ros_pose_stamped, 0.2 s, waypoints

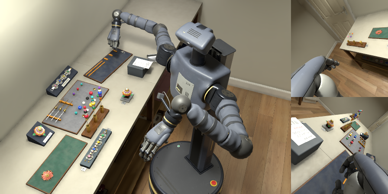R 132 -683 109, 3 3 -100, 72 70 4, 9, tips 17 30 106, 18 64 108, 6 44 74, -10 40 66, -21 39 59. L 531 300 374, 0 0 -100, -100 0 0, 96, tips 15 12 123, 21 -106 124, 4 -106 125, -13 -107 122, -28 -104 102. Base. Camera 1019 937 1420, -41 -59 -69, -83 56 1
right_pose: {position: {x: 0.1324, y: -0.6830, z: 0.1090}, orientation: {x: 0.389, y: 0.921, z: 0.020, w: 0.008}}
right_gripper: {position: 0.0090}
right_thumb: {thumb_x: 0.0174, thumb_y: 0.0298, thumb_z: 0.1061}
right_index: {index_x: 0.0177, index_y: 0.0639, index_z: 0.1079}
right_middle: {middle_x: 0.0058, middle_y: 0.0438, middle_z: 0.0739}
right_ring: {ring_x: -0.0098, ring_y: 0.0398, ring_z: 0.0655}
right_little: {little_x: -0.0214, little_y: 0.0391, little_z: 0.0593}
left_pose: {position: {x: 0.5309, y: 0.3000, z: 0.3739}, orientation: {x: 0.707, y: -0.707, z: 0.000, w: 0.001}}
left_gripper: {position: 0.0960}
left_thumb: {thumb_x: 0.0151, thumb_y: 0.0120, thumb_z: 0.1231}
left_index: {index_x: 0.0211, index_y: -0.1057, index_z: 0.1242}
left_middle: {middle_x: 0.0040, middle_y: -0.1062, middle_z: 0.1253}
left_ring: {ring_x: -0.0125, ring_y: -0.1069, ring_z: 0.1215}
left_little: {little_x: -0.0281, little_y: -0.1044, little_z: 0.1022}
base: {forward: 0.0000, left: 0.0000, turn_left: 0.000}

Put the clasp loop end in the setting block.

right_pose: {position: {x: 0.0945, y: -0.7139, z: 0.0839}, orientation: {x: 0.382, y: 0.924, z: 0.015, w: 0.007}}
right_thumb: {thumb_x: 0.0175, thumb_y: 0.0297, thumb_z: 0.1062}
right_index: {index_x: 0.0174, index_y: 0.0645, index_z: 0.1078}
right_middle: {middle_x: 0.0057, middle_y: 0.0439, middle_z: 0.0741}
right_ring: {ring_x: -0.0099, ring_y: 0.0399, ring_z: 0.0651}
right_little: {little_x: -0.0211, little_y: 0.0391, little_z: 0.0593}
left_pose: {position: {x: 0.5311, y: 0.3001, z: 0.3739}, orientation: {x: 0.707, y: -0.707, z: 0.000, w: 0.001}}
